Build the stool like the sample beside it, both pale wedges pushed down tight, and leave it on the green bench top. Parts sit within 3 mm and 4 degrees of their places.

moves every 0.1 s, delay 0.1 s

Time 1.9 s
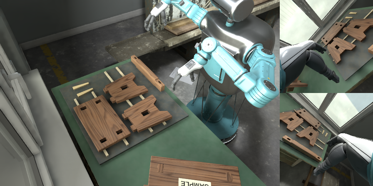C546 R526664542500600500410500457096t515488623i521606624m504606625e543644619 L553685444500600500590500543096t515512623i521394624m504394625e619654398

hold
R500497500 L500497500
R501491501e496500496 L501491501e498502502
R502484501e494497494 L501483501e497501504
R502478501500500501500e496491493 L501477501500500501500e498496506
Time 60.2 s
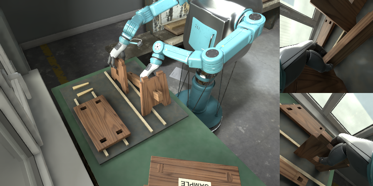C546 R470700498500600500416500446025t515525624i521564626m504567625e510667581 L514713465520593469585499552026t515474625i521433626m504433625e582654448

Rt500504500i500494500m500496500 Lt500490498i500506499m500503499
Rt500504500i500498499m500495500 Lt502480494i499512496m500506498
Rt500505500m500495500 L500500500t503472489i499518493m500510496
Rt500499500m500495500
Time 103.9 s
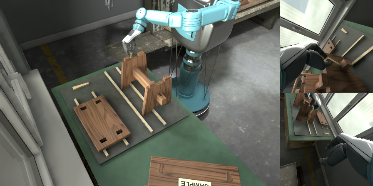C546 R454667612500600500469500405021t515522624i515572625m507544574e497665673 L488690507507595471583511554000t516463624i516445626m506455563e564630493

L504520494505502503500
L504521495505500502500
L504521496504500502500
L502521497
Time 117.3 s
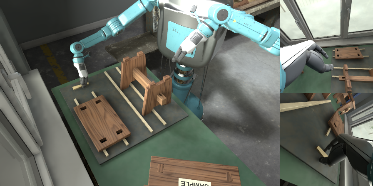C546 R413735496477597488546501411014t515525625i515565625m506544574e463678565 L537635432464589528553495584016t516475624i515432625m506457574e635622437

Rt500507499
Rt500508499i500495500
Ri500495500
Rt499508499i500495500
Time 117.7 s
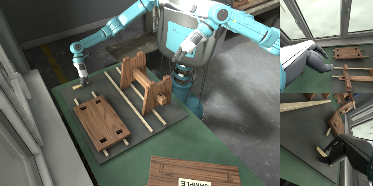C546 R412735496477597489546501411009t515527625i516559626m506544574e463678566 L537635432464589528553495584016t516475624i515432625m506457574e635622437

Rt500509499i501495500
Rt500507499
Rt500508498i500496499
Rt501512497i501493497m500500497
Rt501515496i502490496
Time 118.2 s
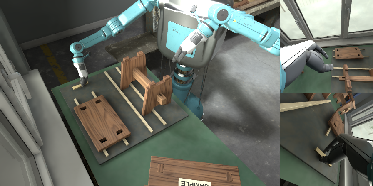C546 R412735496477597488546501411008t515527625i516556626m506544574e463678565 L537635432464589528553495584016t516475624i515432625m506457574e635622437

Rm500500497
Rt501516496m500500497
Rm500500497
Rm500500497
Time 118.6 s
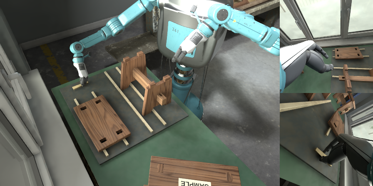C546 R412735496477597489546501411007t515528625i517555625m506544570e463678565 L537635432464589528553495584016t516475624i515432625m506457574e635622437

Rm500500497
R501496499 L498500500
R501481499m500500497 L497500501
R502463499499500501500t502513497i501491497m500500497 L496499501
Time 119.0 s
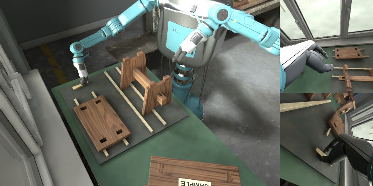C546 R413734496477597488547501412005t515529625i517556626m506544567e463678567 L537635432464589528553495584016t516475624i515432625m506457574e635621437

R506451499499500502500t501508498i500494498 L495498502500501500500
R514450496498499504500m500501499 L494498503
R525455491496498507500t501509498i501492497m500501500 L494498503499501499500
R536463487495497511500t501510498i501490497 L494498503499501499500
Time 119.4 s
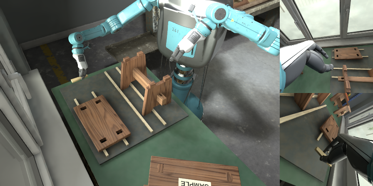C546 R417714494472595486547501412006t515530625i516557626m507544564e461678575 L535635433465589528554495584016t516475624i515432625m506457574e632621437

R544468485494496513500t502511497i502489496 L494498503
R547472484493495514500t502512497m500500499e503506509 L493498502500501500500e494494500
R547473484493495515500t502511497e506508508 L493498502500501499500
R547473484492496515500t501510497i501492497 L494497503500501499500
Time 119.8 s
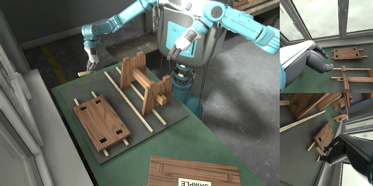C546 R434701487455586477552504415006t516530625i516557626m507545564e463682580 L532634434466590528555495583016t516475624i515432625m506457574e629618437

R548474483493496514500t500507498i500494498 L494498503499501499500
R547474483493496514500i501493498m500500502 L494498502499501500500
R547474483493495515500m500499502 L494499502500501500500
R546474484493495515500m500499503 L494498503500501500500
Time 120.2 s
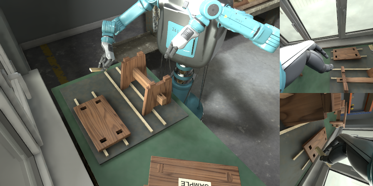C546 R453689479439571466555507417006t516530625i516557626m507545564e466685576 L530633435467590528556495582016t516475624i515432625m506457574e626617437

R546474484493496514500 L494498503500501499500
R546475483493496514500 L495498502500501499500
R546476481492495515500e515507468 L495499502
R545478480490495515500 L495499502499501500500
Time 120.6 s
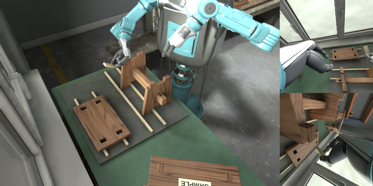C546 R473677471428553455558511420006t516530625i516557626m507544567e471687564 L527632436469591528558494582016t516475624i515432625m506457574e624617437

R543479480489495515500 L495498502
R541481480489494515500 L495498502500501499500
R540482479489494514500 L495498502500501499500
R539483479489494514500i501491497 L495499502
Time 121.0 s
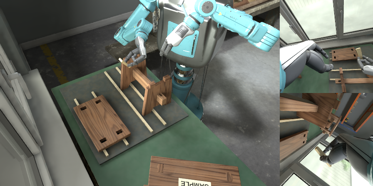C546 R490668462423528443562513423006t516530625i516557626m507544567e478689552 L525631437470591528559494581016t516475624i515432625m506457574e621616437

R538483479489494514500t500506499i501492498 L496499502500501500500
R536484480489494513500t500508498 L496498502
R533485482490495512500t500507499i501493498m500500499 L496498502
R529487484491496511500 L496499501499501500500
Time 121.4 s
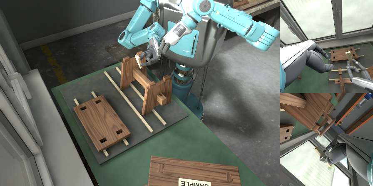C546 R506659453425503434566514426006t515529625i516557626m507544567e485689544 L523631438471591529560494580016t516475624i515432625m506457574e619615437

R525489486492496509500m500501500 L496499501
R522490488494496508500m500500501 L496499502
R519492490495497507500t501508498 L496499502500500499500
R513494493496498505500 L498499501
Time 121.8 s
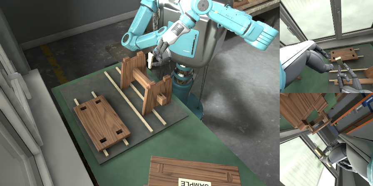C546 R517654447429486431567515428006t515529625i516557626m507544567e489688538 L522630439471592528560495580016t516475624i515432625m506457574e617615438

R506497496
hold
R500500500500499500500
hold
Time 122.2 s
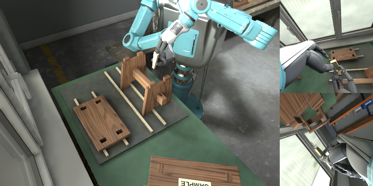C546 R519653445430482430568515428006t515530625i516557626m507544567e490688538 L521630439472592528560494580016t516475624i515432625m506457574e617614438

hold
B498503496
B493511484
B488522468
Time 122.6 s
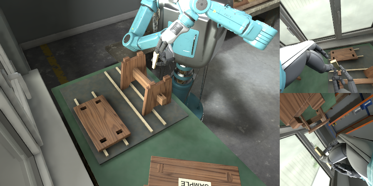C546 R519653446430482431568515428006t515530625i516557626m507544567e491688539 L521630439472592528561494579016t516475624i515432625m506457574e617614437

B483534453
B479542442
B477547435
R501500500500501500500 B476548433
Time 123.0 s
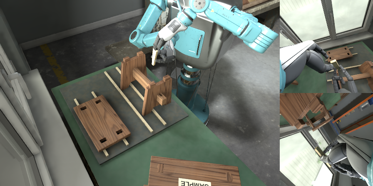C546 R520653453421482442556515419006t515530625i516557626m507544567e508688551 L521630447477592532572494569016t516475624i515432625m506457574e614614429

B478546436
B480540444
B484531456
L498500501 B490520470
